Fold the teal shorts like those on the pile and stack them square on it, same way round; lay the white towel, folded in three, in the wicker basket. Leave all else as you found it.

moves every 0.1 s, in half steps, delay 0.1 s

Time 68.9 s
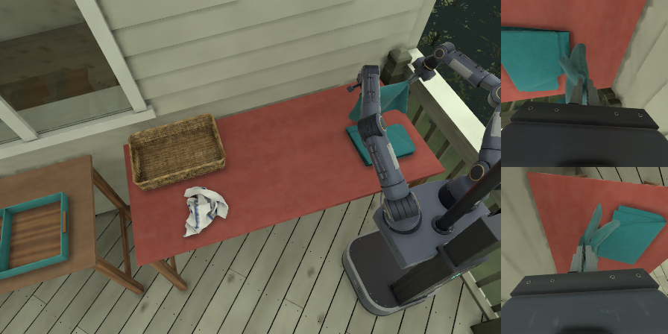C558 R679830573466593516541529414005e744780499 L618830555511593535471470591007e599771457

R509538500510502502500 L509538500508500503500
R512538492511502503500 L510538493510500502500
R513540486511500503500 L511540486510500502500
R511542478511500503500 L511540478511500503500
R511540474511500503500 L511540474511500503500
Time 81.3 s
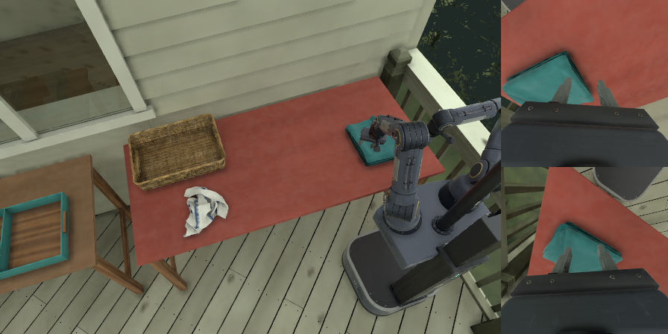C558 R680852492495599516436509424049e759791498 L616852493490598519403486520050e619741424

R485482488491528500500e472486503 L486482507492472493500
R485482488491528500500e474486502 L486482507492472493500
R485482488491528500500e477488503 L487482505492472493500
R483480489491528500500e477488503 L487482505491474491500
R485482488493528499500e479488502 L486482507494474492500
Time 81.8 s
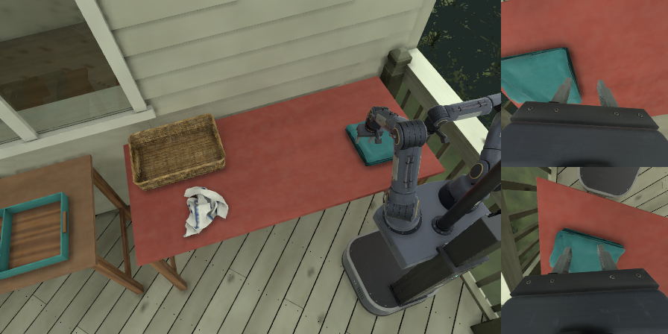C558 R675847490499600508417504444049e752787499 L612847495494599509400494493050e618743427

R485482488492530497500 L486482507494472492500
R487484489493526499500 L489484506492474493500
R486484491494522501500 L489486506493478495500
R490488494494516501500 L493488504495484496500
R493492495496512500500 L494490501496490497500
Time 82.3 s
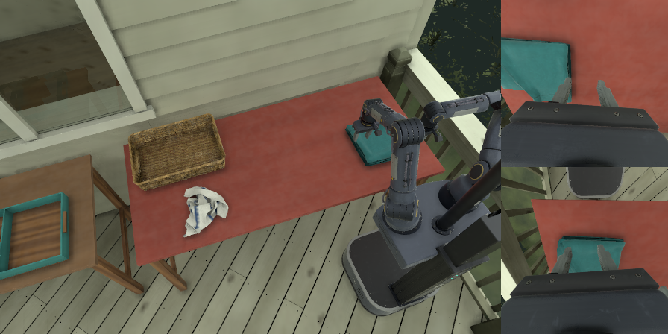C558 R671843488500600502406501465049e748784499 L609843498499600501404499472050e618744430

R497496495 L497494499499494498500
R498498496500502500500 L499498498
L501500497500500500500
hold
hold
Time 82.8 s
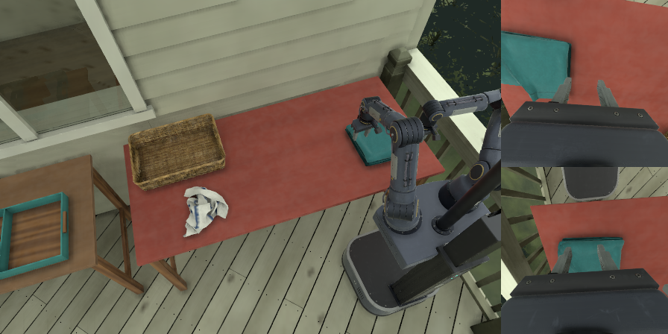C558 R671843487501600500405501468049e747783499 L608843498500600500405500468050e618744431

B500502500
B500507500
L498498496 B500513499
R498498496 B501519499
B501523499
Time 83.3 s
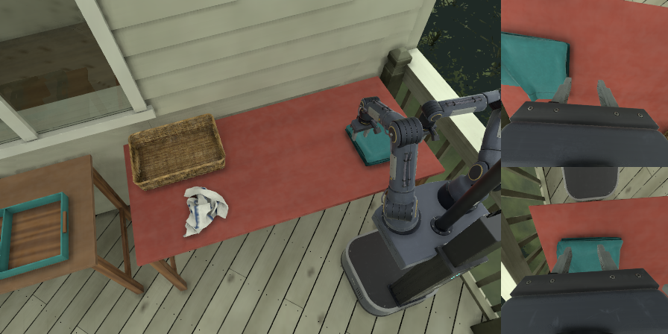C558 R669843486500600500405500468049e745783498 L606842497499600500405499469050e615744430

B501528499
B501533499
B502538499
B502544499
B502549499
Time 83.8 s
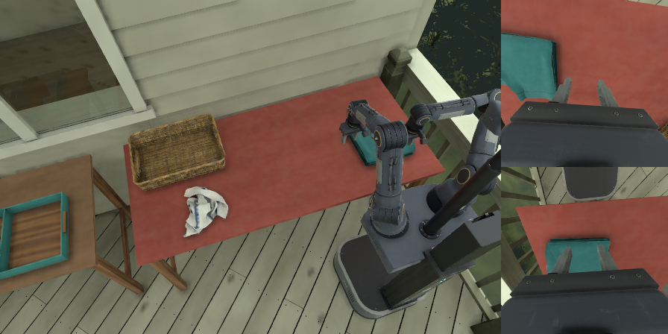C558 R652843482500600500405501469049e727783493 L590842493500600500405500469050e597744425

B502553499
B503556498
B503559498
B503564498
B503568498
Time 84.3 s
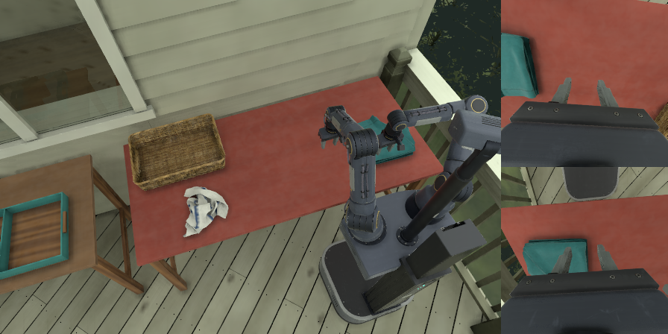C558 R629843475501600500405501469049e705783486 L566842486500600500405500469050e575744419

B503570498
B503572498
B503575498
B503576498
B503577498
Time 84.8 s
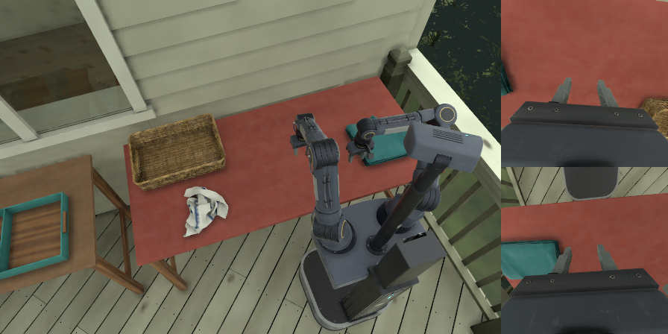C558 R591843464501600500405501470049e664783474 L528842476500600500405500470050e533744408

B504579497
B504579497
B504579498
B503579498
B503578498
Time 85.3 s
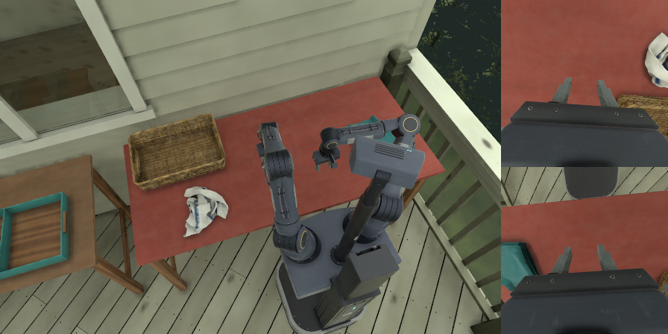C558 R552843454501600500404501471049e626783463 L490842467500600500404500471050e494744398

B503579498
B503576498
B503576497
B504574497
B504572498
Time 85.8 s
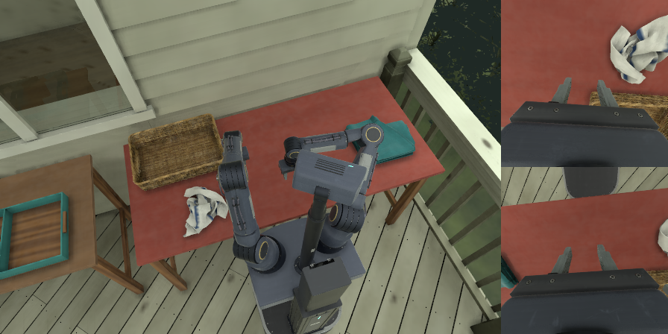C558 R515843444501600500404501472049e588783452 L453842457500600500404500472050e456744389

B503568499
B502566498
B503564498
B503561498
B502555499
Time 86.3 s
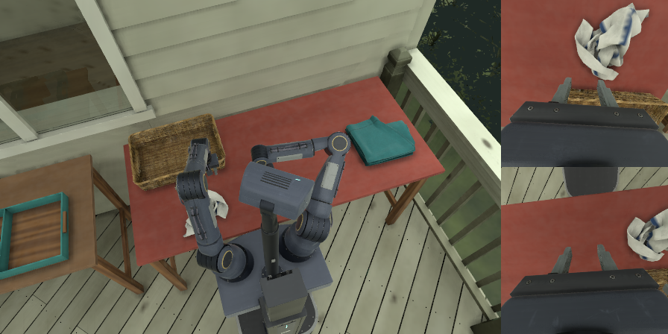C558 R482843436501600500404501472049e556783444 L420842449500600500404500473050e424744381

B502551498
B502547498
B502544498
B502539499
B502534499
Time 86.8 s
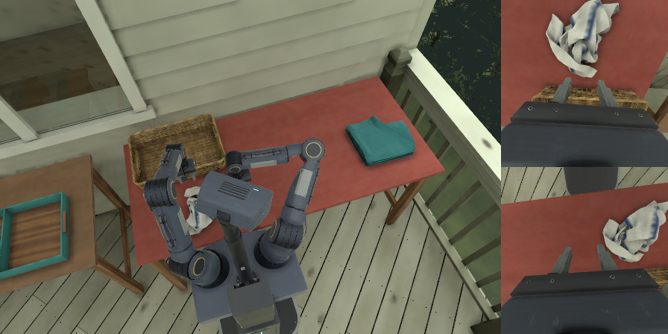C558 R461843431501600500404501473049e538783439 L399842444500600500404500473050e405744377

B501528500
B500522500
B500517500
B501512499
B501506499
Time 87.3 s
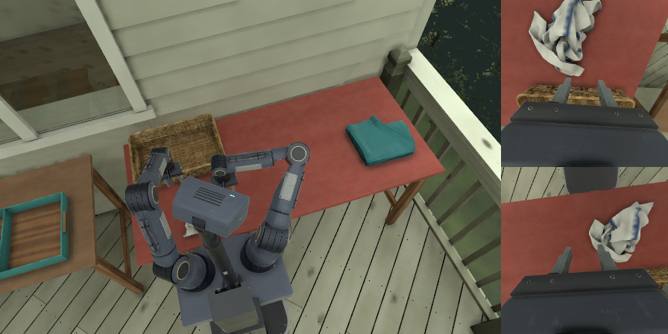C558 R447843427501600500404501473049e524783435 L385842441500600500404500473050e391744373

hold
hold
hold
hold
hold
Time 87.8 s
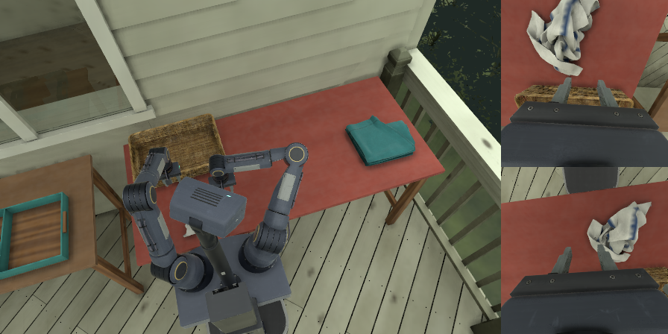C558 R446843427501600500404501473049e523783435 L384842441500600500404500473050e390744373

R499500498500496500488 L500500500502502499487
R497500499500492500500 L500502500504506500500
R496502497500486500500 L501504502507510501500
R495504498500482500500 L502508504509512500500
R494510497500476500500 L501512506509514500500
R492514497500474500500 L502518508512516501500
